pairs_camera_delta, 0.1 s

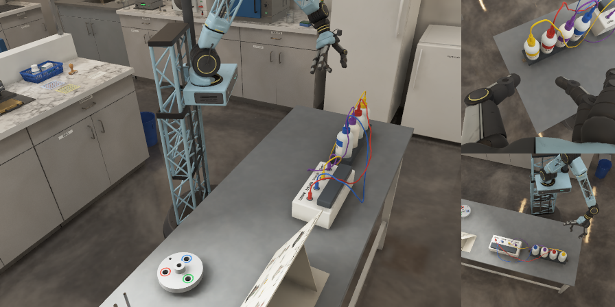R 524 -433 1912, 34 94 3, -86 32 -39, 70, tips 0 -48 175, 30 124 157, 0 45 176, -30 124 157. Base. Camera 1039, -6 -83 -55

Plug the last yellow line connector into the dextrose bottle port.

done
